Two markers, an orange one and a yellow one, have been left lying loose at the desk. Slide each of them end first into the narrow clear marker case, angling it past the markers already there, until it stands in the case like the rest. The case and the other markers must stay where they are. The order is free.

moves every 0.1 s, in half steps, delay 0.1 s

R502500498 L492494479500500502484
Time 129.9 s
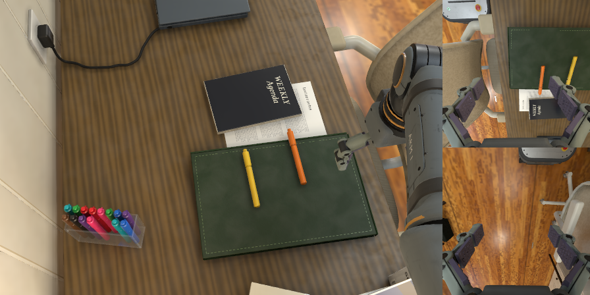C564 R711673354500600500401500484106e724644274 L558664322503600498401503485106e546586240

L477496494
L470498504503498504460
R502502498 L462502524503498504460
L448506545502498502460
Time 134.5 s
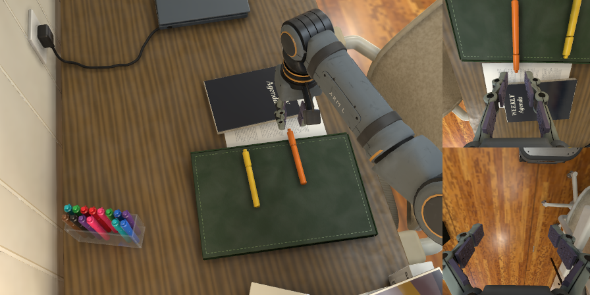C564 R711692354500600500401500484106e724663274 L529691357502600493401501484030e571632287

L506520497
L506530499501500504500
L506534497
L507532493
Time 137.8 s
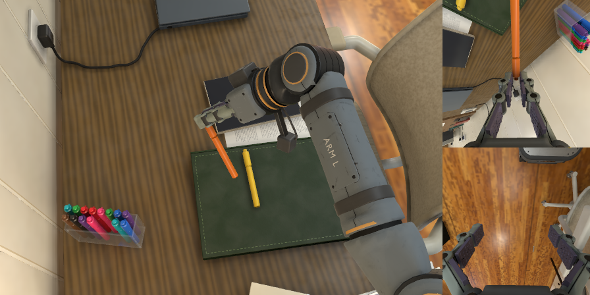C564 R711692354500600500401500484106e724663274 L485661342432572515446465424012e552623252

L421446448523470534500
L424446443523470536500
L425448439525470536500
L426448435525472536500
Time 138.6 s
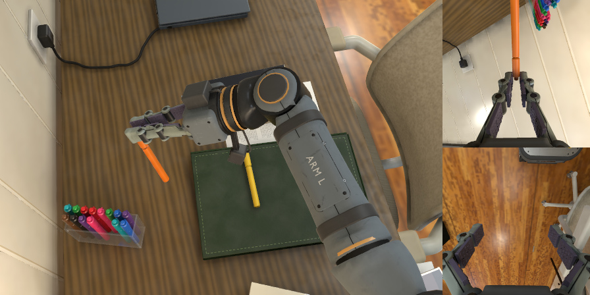C564 R711692354500600500401500484106e724663274 L461646327408539503486474404012e549616247

L442464411525472536500
L447474406525472536500
L452486399527474534500
L460498398526476532500
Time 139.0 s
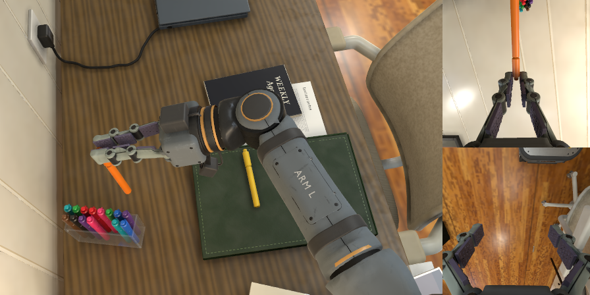C564 R711692354500600500401500484106e724663274 L452641316403523494503485401012e549615246

L472510408524480528500
L483514424518486521500
L494510446511490514500
hold
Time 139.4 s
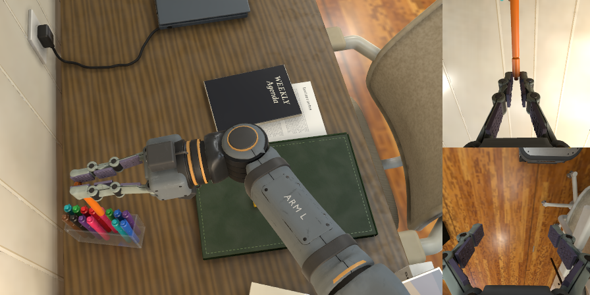C564 R711692354500600500401500484106e724663274 L446644304402509485515499401012e550617244

hold
hold
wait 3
L507496484
hold
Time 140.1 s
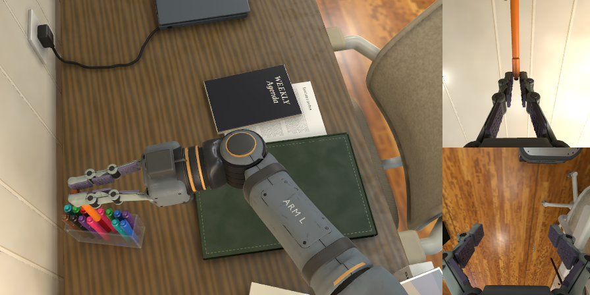C564 R711692354500600500401500484106e724663274 L446644303402508484516500401012e550618244

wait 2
L505504483502502500500
L505514483
L505526485502502500500
L506534487
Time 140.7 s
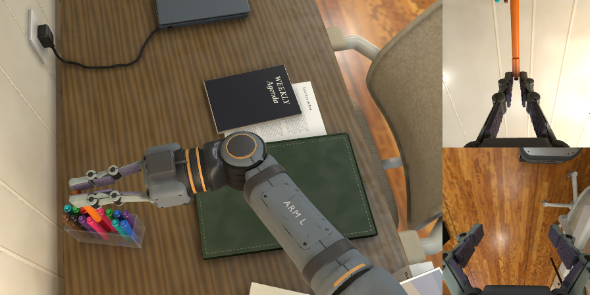C564 R711692354500600500401500484106e724663274 L446646303401509485515500401012e551619244

L506542489
L504548489
L506554489
L506556491
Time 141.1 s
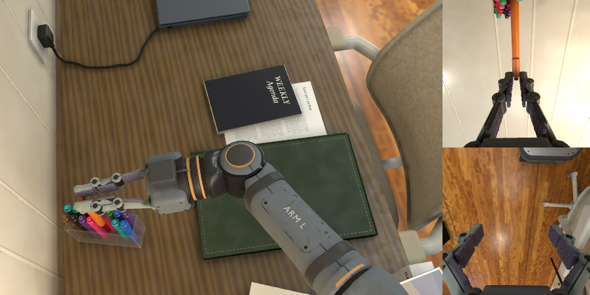C564 R711692354500600500401500484106e724663274 L446654303401509485515500401012e554626247

L506558491
L506556491
L506556491
L508554490
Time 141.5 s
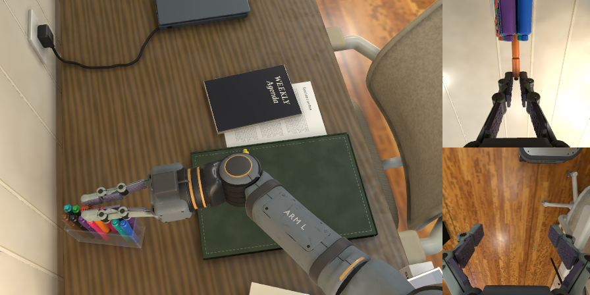C564 R711692354500600500401500484106e724663274 L445664303401509485515500401012e558632254

L508548488
L510538490
hold
L512506489
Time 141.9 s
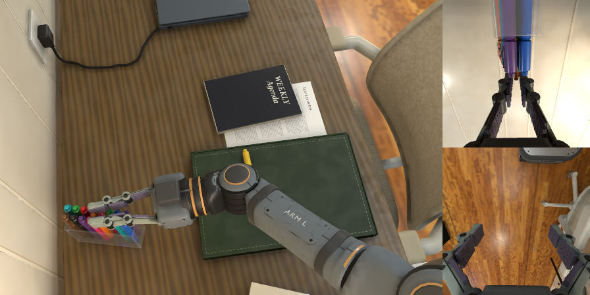C564 R711692354500600500401500484106e724663274 L445672303401509486515500401012e560634259

hold
hold
hold
hold
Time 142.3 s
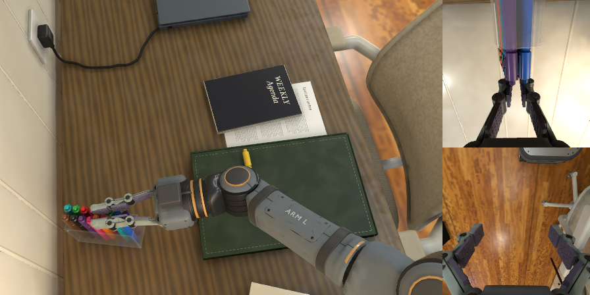C564 R711692354500600500401500484106e724663274 L445674303401509486514500401012e561635261

L510492488500500502510
L510492488500500502509
hold
hold
L510490490
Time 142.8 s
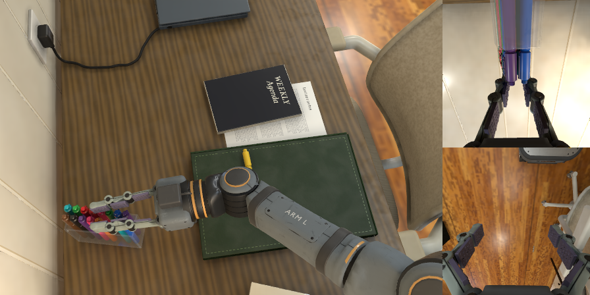C564 R711692354500600500401500484106e724663274 L445674303401509486514500401021e561635261

hold
hold
hold
hold
hold
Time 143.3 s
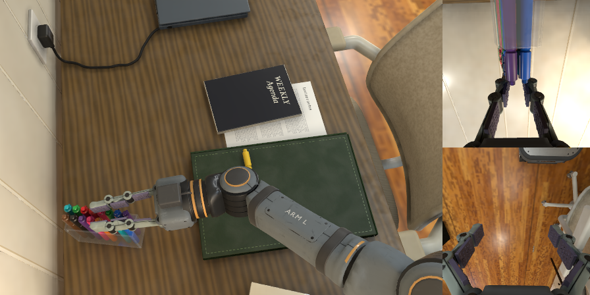C564 R711692354500600500401500484106e724663274 L445673303401509486514500401021e561635261

L508482486495504495509
L508474486489508488500
L508462490484514479500
L510458498479520474500
L512456512474524470500
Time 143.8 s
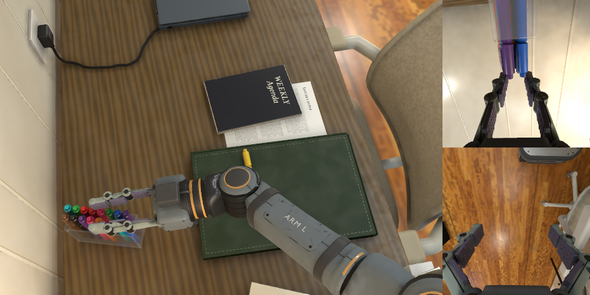C564 R711692354500600500401500484106e724663274 L445671303402514489510495401030e559633253

L519460523472526469500
L527468534474528468500
L536478540474528468500
L545486544474528468500
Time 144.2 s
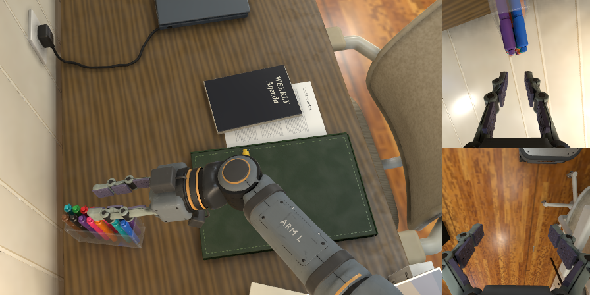C564 R711692354500600500401500484106e724663274 L448666307404530499494480402030e552623244

L551494545474528468500
L559500544473528466500
L565506540475528466500
L571512539475528466500
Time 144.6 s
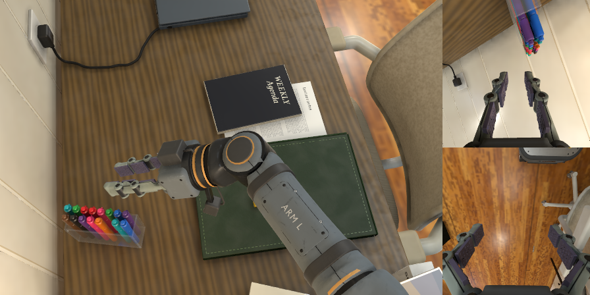C564 R711692354500600500401500484106e724663274 L456666318414549509472467410030e549615242

L574516537477528468500
L580522534477528468500
L581526531477528468500
L583528529477528468500
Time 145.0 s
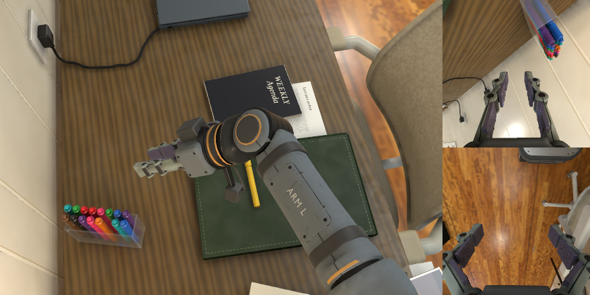C564 R711692354500600500401500484106e724663274 L468669327426566514451462421030e549616244

L583530527477528468500
L583532527477528468500
L583532527477528468500
L580532525477530468500
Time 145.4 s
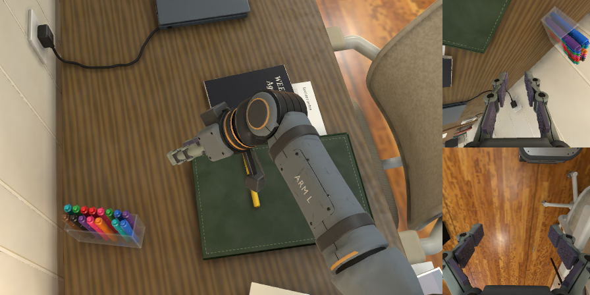C564 R711692354500600500401500484106e724663274 L481675333442581514433463436030e552621249

L576530524477528468500
L571528521476528468500
L567528520476528468500
L561528519476528468500
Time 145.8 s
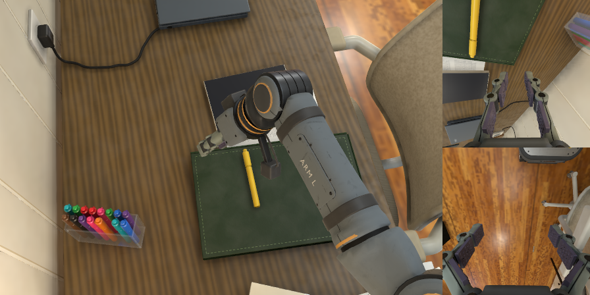C564 R711692354500600500401500484106e724663274 L494680339461591510417470453030e556628258

L556528518477528468500
L550530515477526468500
L545532512477526468500
L536534507481524473500
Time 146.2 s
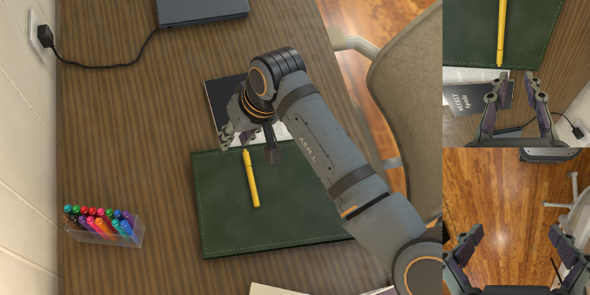C564 R711692354500600500401500484106e724663274 L501685343478597503407480469030e559630268

L531530502484520479500
L522520496491512487500
hold
hold
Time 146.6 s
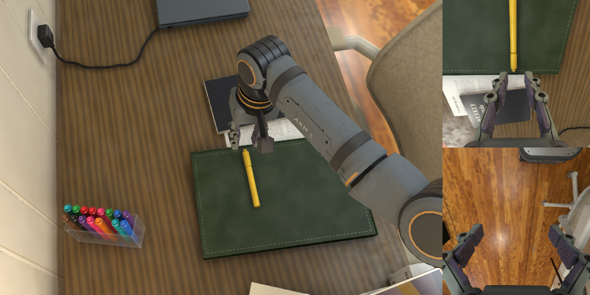C564 R711692354500600500401500484106e724663274 L506690346493600495402492483030e564627282

hold
hold
hold
hold
L506506487
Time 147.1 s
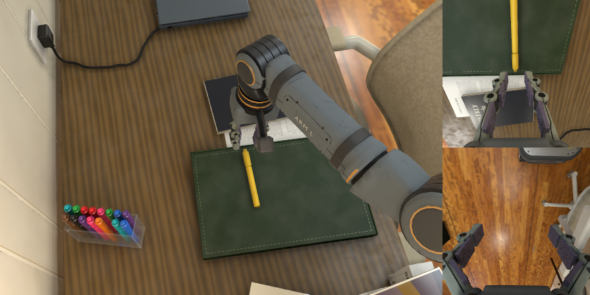C564 R711692354500600500401500484106e724663274 L506691346493600495402492484030e564627282

L508514486500498502500
L508528486
L510534486
L509536484
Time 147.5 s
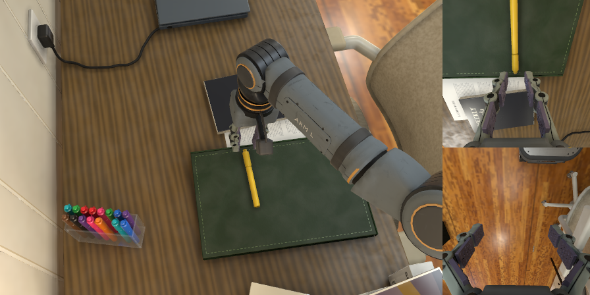C564 R711692354500600500401500484106e724663274 L506694346492600494402492484030e564627283

L511530484
hold
L511504486
hold
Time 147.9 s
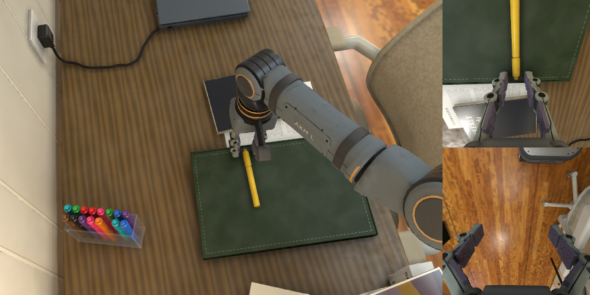C564 R711692354500600500401500484106e724663274 L506699346492600494402492484030e565627285

L511496484500498502478
hold
hold
hold
hold
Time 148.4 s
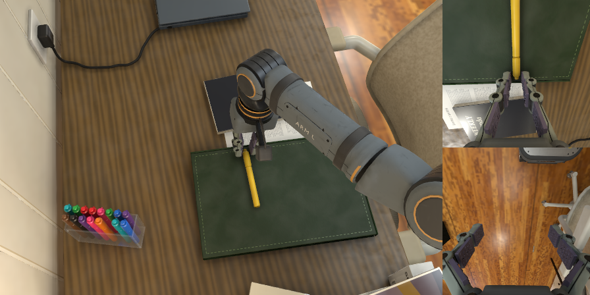C564 R711692354500600500401500484106e724663274 L506699346492600494402491484012e566627285

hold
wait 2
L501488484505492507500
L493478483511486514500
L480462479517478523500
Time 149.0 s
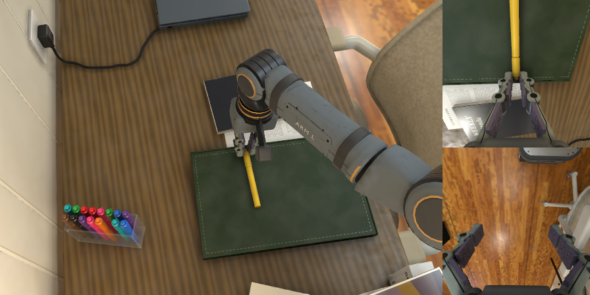C564 R711692354500600500401500484106e724663274 L506699346490599495402490482012e565629282

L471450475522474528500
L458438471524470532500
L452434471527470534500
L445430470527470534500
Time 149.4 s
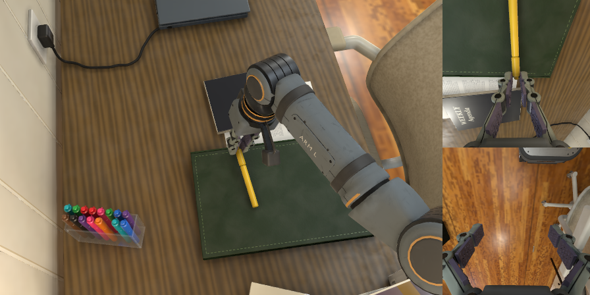C564 R711692354500600500401500484106e724663274 L501691343475597503408477467013e561632268

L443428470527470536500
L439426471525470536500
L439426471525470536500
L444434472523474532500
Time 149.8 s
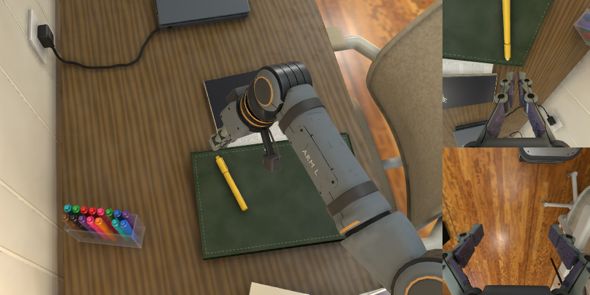C564 R711692354500600500401500484106e724663274 L491679340455589511421466449005e555628257

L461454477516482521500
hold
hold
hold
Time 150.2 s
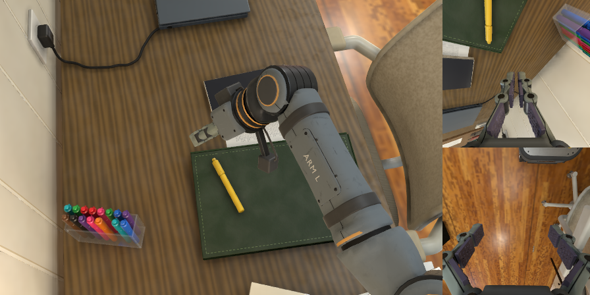C564 R711692354500600500401500484106e724663274 L485673339444582513430463439005e553625253

hold
R501500496 L504494489498502492525
L506490489495504485500
L509484492491506473500
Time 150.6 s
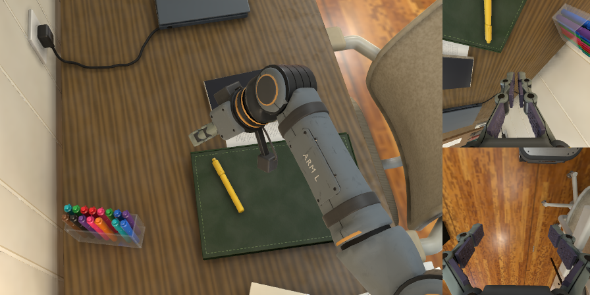C564 R711692354500600500401500484106e724663274 L486672339447584513428464440010e553624254

R504502497 L511482494487508466500
L515480495484512460500
L519480494484512458500
L521480494484512458500
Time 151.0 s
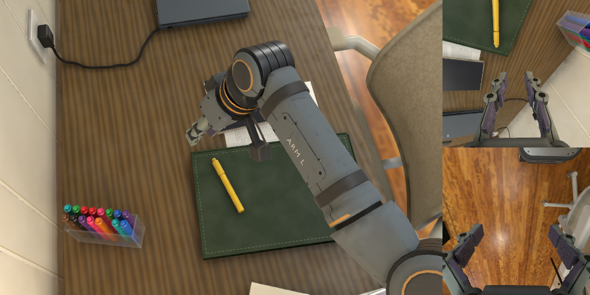C564 R711692354500600500401500484106e724663274 L487669340467594508418476448030e554623264

L523480494484510458500
L525482491485510462500
L529484490488508468500
L526490489492506479500
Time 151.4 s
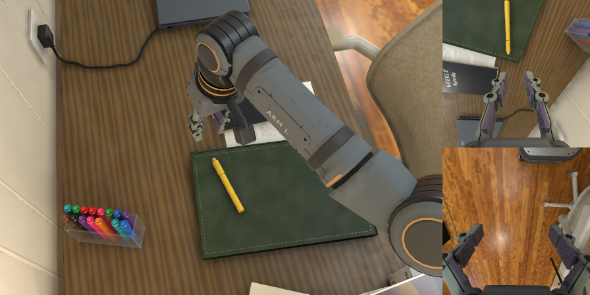C564 R711692354500600500401500484106e724663274 L489666341490599501411491455030e556615280

hold
hold
hold
L515500481500498502500
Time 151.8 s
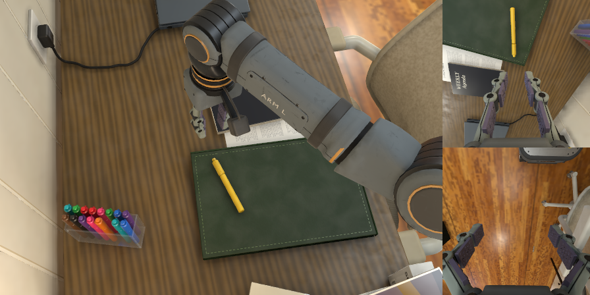C564 R711691354500600500401500484106e724663274 L490666341495600499410494457030e557611285

hold
hold
hold
R502506498 L515502483
R502516498e494510532 L515512483e513492534
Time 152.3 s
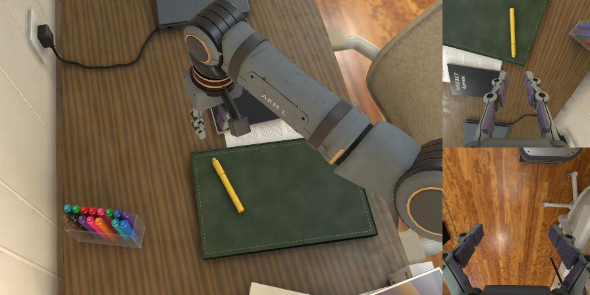C564 R711692354500600500401500484106e724663274 L490666341494600498410494457030e557611284

R502534498e494526532 L515530485e513508534
R502552498e494542530 L515548485e513524536
R502566498e495550527 L515564485e513530536
R502564498e495552527 L515562485e513532534
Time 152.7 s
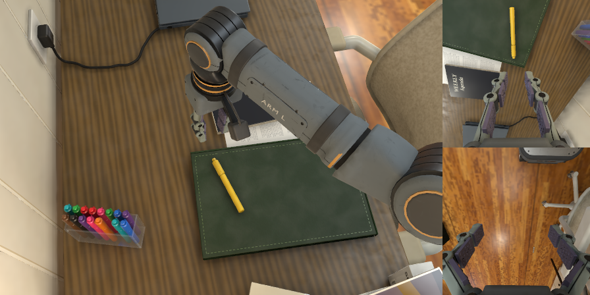C564 R711697354500600500401500484106e724669274 L490671341494600498410494457030e557617285

R503562495e495552527 L515560483e513534534
R503560495e495552529 L515554483e512534532
R503558495e494552530 L515554483e512534530
R502556498e494552530 L515552485e512534530
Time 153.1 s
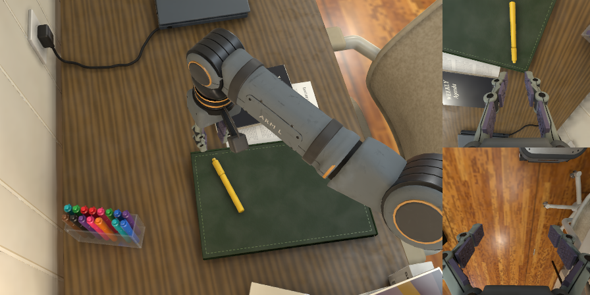C564 R711707354500600500401500484106e724678274 L490681341494600498410494456030e557626285

R502556498e494552530 L515554485e512534530
R502556498e494552530 L515552485e512536530
R502548498e494552532 L515546485e511536526
R502534498e494542534 L515530485e509526527
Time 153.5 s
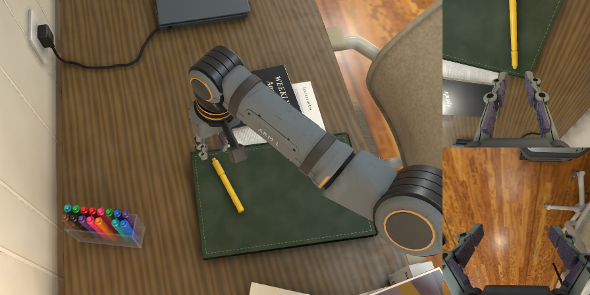C564 R711715354500600500401500484106e724685274 L490689341494600498410494456030e557633285

hold
hold
hold
hold
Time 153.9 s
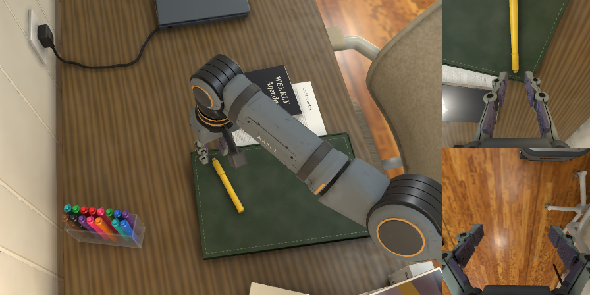C564 R711719354500600500401500484106e724690275 L490693341494600498410494456030e557638285

hold
hold
L515510483500498502500
L515522483503498504500
L517532482
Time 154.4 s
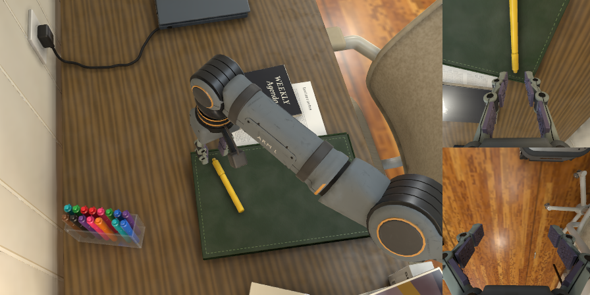C564 R711719354500600500401500484106e724690275 L490694341494600498410493456030e557639285

L515536483
L513526483
L513514485
hold
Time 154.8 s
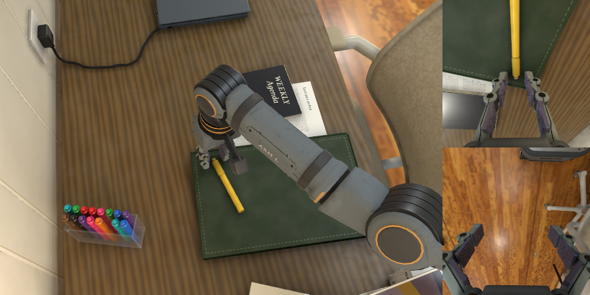C564 R711719354500600500401500484106e724690275 L490699340493600499410493456030e557641283

L513500485500500500477
hold
hold
L513500485
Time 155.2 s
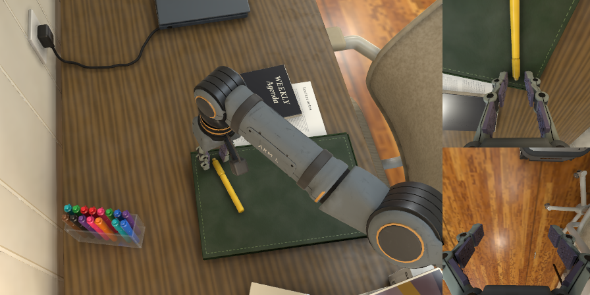C564 R711719354500600500401500484106e724690275 L490699341493600499410493457024e557641284

hold
hold
hold
hold
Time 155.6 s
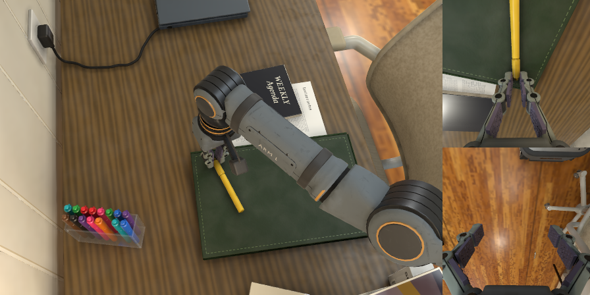C564 R711719354500600500401500484106e724690275 L490699341493600499410493457012e557641284

hold
hold
L515500485
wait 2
L513500485502498502500
hold
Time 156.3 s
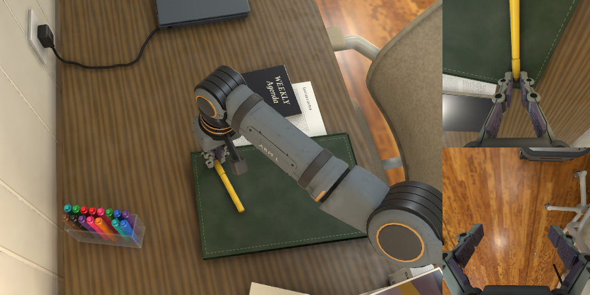C564 R711719354500600500401500484106e724690275 L491699341493600499410493457012e557641284

L513500485
hold
R502498498 L513496485
R502488498e495482527 L513486485e512466532
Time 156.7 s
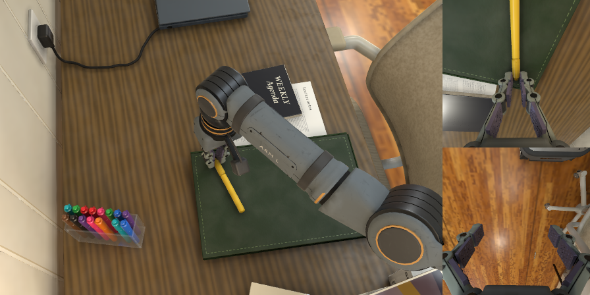C564 R711719354500600500401500484106e724690275 L491699341492600499410493457012e557642283

R502472498e495466527 L511470486e513448534
R504454497e495448527 L511450486e511430535
R503440495e495440529 L513436485e510424533
R504434497e494438532 L513430485e510424531
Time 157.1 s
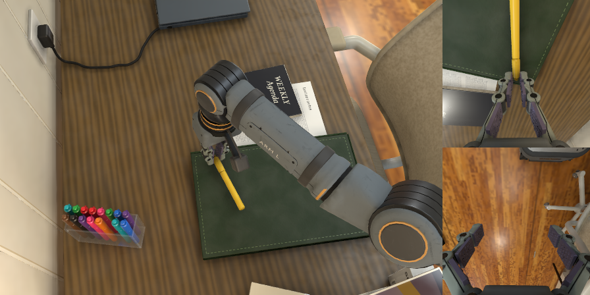C564 R711712354500600500401500484106e724684275 L491693341493600499410493457012e557636283

R502438498e494440532 L513434483e510424531
R502442498e494440530 L513438483e510424533
R502444498e494440530 L513440485e513424534
R502446498e495438527 L513442485e513424536
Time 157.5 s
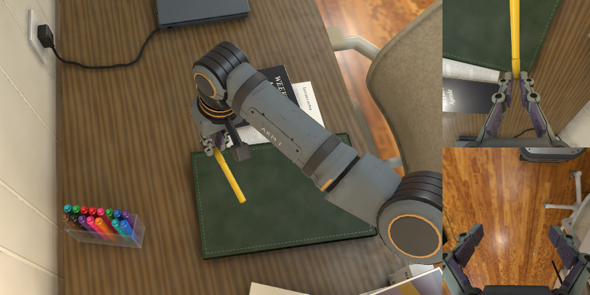C564 R711703354500600500401500484106e724677275 L491684341493600499410493457012e557629282

R502446498e495438529 L513442485e513422536
R502446498e495438529 L513442483e513422536
R504448497e495438527 L511446484e513422536
R503458495e495440525 L511454484e513422538
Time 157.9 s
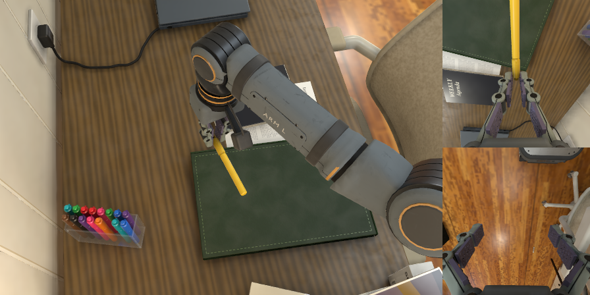C564 R711693354500600500401500484106e724665275 L491673341492600499410493457012e557617282

R503474495e495456525 L513470483e514438540
hold
hold
hold
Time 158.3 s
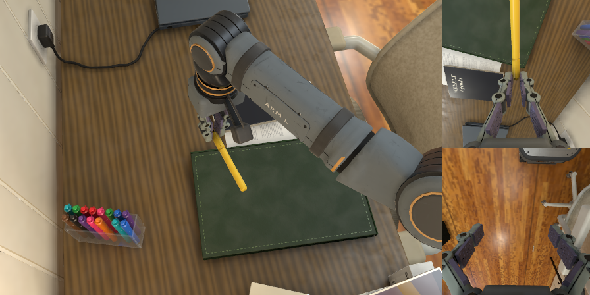C564 R711689354500600500401500484106e724660274 L491670341493600499410493457012e557612282

hold
hold
L499492484505494507500
L485486485509488517500
L464480482515482528500
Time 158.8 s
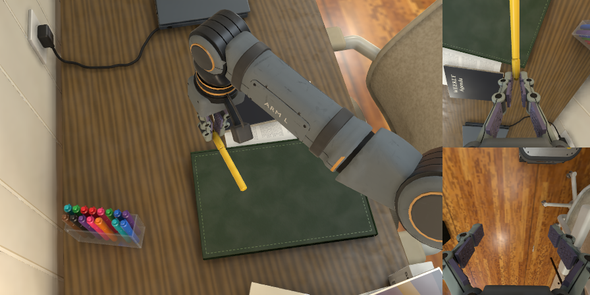C564 R711689354500600500401500484106e724660274 L490670341492600499410493456012e557613282

L453474478521478533500
L444470474524476538500
L442468473524474538500
L444468474524474540500
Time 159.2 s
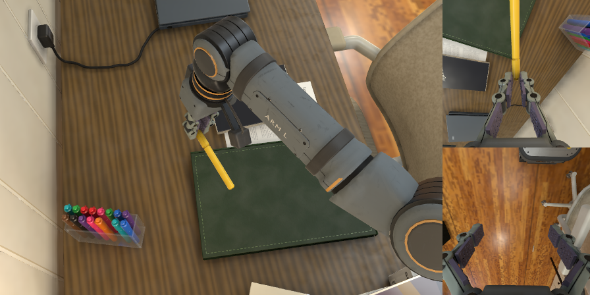C564 R711689354500600500401500484106e724660274 L481665339473596507419481445012e554617270

L448466473524474540500
L452464475524474540500
L454462472524476540500
L456462472524476540500
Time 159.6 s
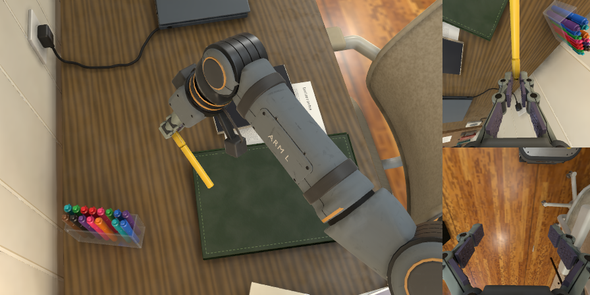C564 R711689354500600500401500484106e724660274 L472660337451586513433472431012e551616260

L457462469522476541500
R502502498 L461460467522474541500
L463460464524474538500
L464458460524474540500
